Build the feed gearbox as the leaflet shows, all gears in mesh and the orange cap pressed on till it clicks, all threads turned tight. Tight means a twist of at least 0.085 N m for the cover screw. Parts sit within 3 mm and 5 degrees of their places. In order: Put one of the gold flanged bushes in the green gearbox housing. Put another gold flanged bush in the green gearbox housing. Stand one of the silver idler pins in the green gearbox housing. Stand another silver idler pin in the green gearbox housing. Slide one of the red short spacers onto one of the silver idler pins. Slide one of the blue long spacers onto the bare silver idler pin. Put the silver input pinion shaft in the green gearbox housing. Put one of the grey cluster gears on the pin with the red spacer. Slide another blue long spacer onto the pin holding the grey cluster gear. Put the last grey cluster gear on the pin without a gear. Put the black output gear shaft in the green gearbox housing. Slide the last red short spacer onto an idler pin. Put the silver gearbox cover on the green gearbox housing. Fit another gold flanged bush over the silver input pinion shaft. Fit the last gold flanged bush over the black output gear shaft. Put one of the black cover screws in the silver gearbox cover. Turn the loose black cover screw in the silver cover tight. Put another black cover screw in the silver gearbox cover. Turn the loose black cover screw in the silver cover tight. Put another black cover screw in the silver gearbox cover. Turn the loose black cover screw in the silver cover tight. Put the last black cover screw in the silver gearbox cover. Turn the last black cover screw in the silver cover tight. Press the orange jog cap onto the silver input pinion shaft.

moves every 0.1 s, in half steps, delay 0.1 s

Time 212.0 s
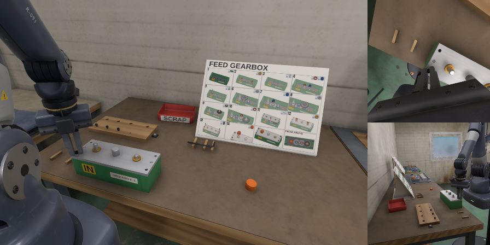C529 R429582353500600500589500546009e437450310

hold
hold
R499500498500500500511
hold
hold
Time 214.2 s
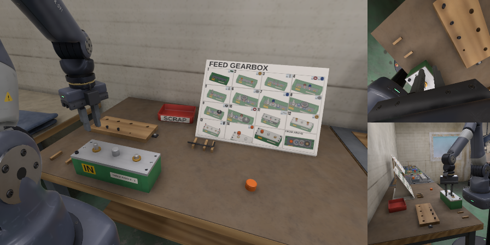C529 R433574375500600500551500586027e439452316

R520518582502434499500
R519526580500434500500
R520532578502436499500
R518536566502446499500
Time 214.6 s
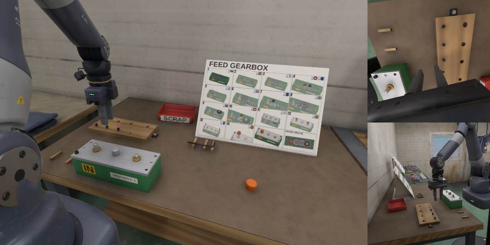C529 R437579394500600499503501600030e440459332

R512536549502460499500
R509530529502476499500
R505524513500488500500
R501516504
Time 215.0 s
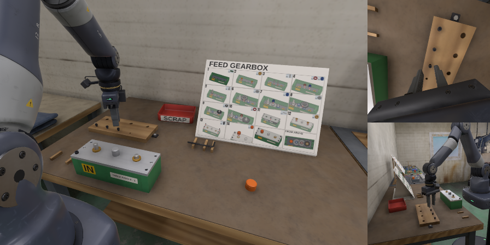C529 R439586403500600500476500597030e441466344

R500510500502498499500
R502504499
R501500497
hold
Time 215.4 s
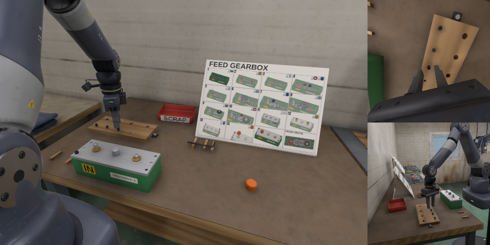C529 R439589404501600500475500597030e441467346

hold
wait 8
R502508499
R502518499
R502520499
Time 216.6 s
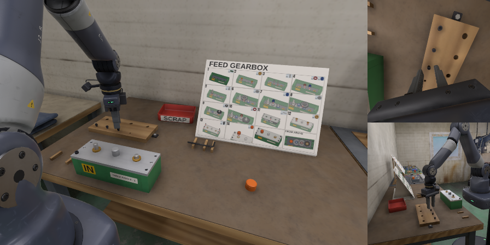C529 R439589404501600500475500597030e441468346

R502516499
hold
R501502497
R501500497501500502470
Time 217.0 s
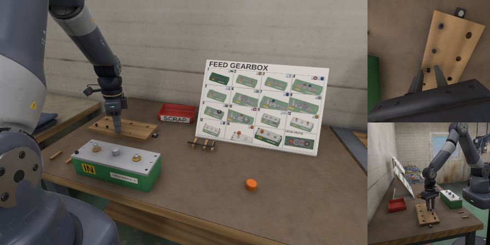C529 R439593404501600500475500597030e441470348

hold
hold
hold
hold
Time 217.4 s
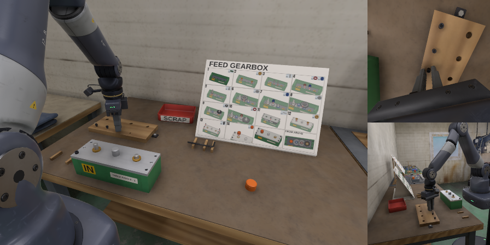C529 R440593404500600500475500597011e441470348

hold
hold
hold
R501466497
R502432495500494500500
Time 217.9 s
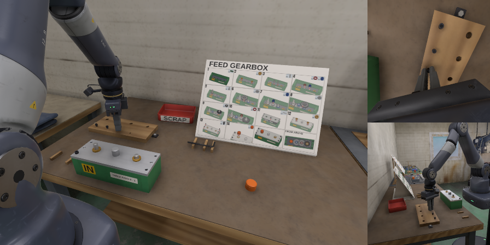C529 R440592404500600500475500597008e441470348

R513422483500472500500
R524432472499450498500
R528446466499436498500
R528462462498430501500
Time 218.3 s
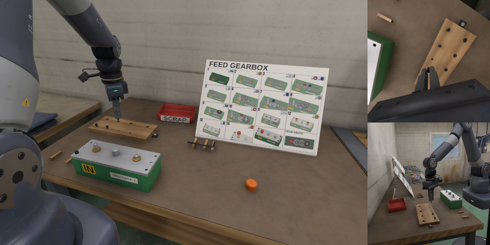C529 R443577400500600501450500587008e442462338

R530472461498428501500
R530478461500428500500
R531480463500426500500
R531484463499428498500
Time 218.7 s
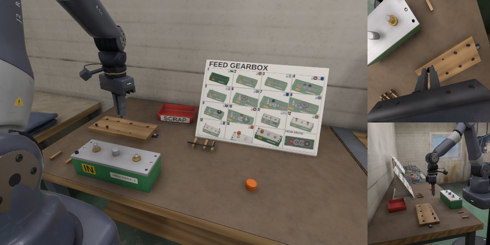C529 R449571392499600500412499548008e445457329

R530488461499428498500
R529488464500428500500
R529488464500428500500
R531492463499428498500
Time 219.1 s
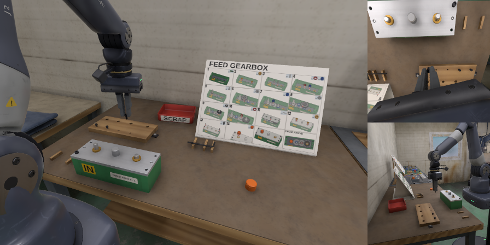C529 R456568384499600500400499495008e446454321

R531494463499428498500
R529494464500428500500
R528494462500428500500
R530496461499428498500
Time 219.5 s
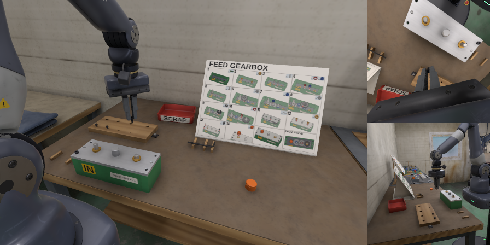C529 R463567377500600500418500443008e448452315

R531498463499428498500
R529500464500428500500
R529500464500428500500
R531502463499428498500
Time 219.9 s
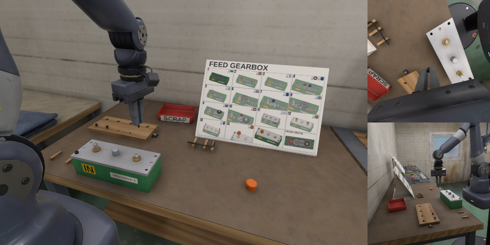C529 R469566368499600500459500409008e449451310

R531504463499426498500
R529506464500428500500
R529508464500428500500
R529512464500428500500
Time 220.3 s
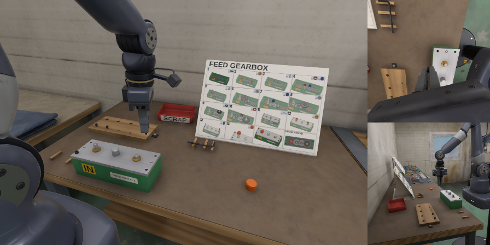C529 R476568361500600500513500401008e449450306

R529516464499428498500
R528522466499432498500
R521524475500450500500
R513524484500470500500
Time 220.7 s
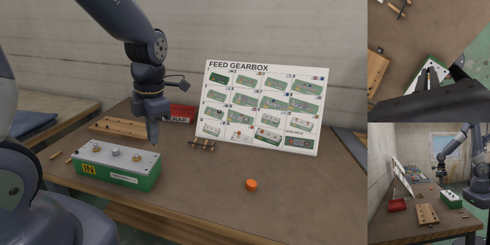C529 R482572353500600500561500420008e451450305

R505520492500486500500
R501514497
hold
hold
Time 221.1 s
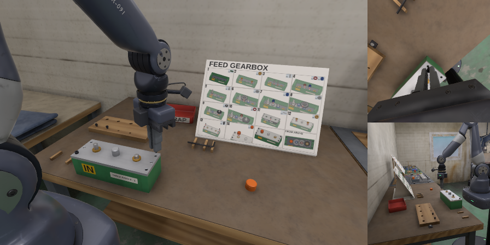C529 R483576352499600500568500427008e454451308

R500500500
hold
hold
hold
hold
R500500500
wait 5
R498508501
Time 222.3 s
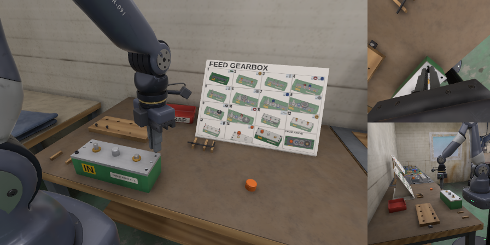C529 R483576352500600500568500426008e454451308

R496516501
R496516501
R498512501502498499500
R499514498
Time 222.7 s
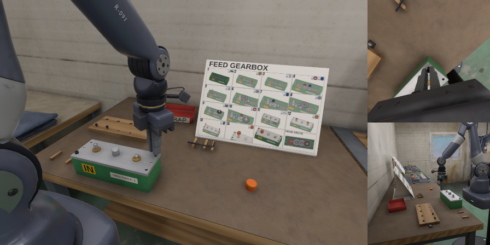C529 R483579352500600500568500427008e455451310

R499516498500500500500
hold
R500504500
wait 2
R500504500500546500500
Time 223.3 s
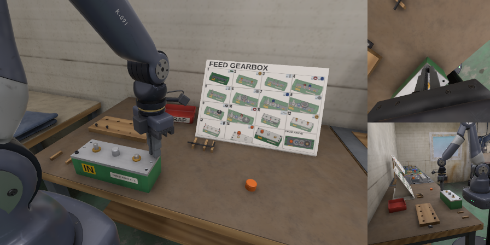C529 R483581352500600500568500427008e456452312

R500504500500592500500
R500504500501608502500
R500504500501610502500
R502504499500612500500
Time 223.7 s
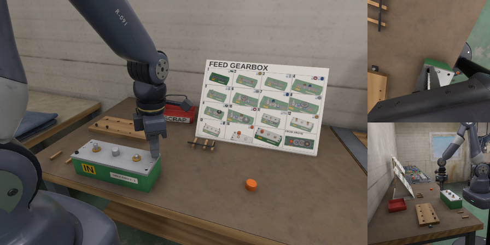C529 R483581352500600500521500402008e456452312

R501504497500610500500
R501504497501610502500
R501504497501610502500
R500504496498610501500
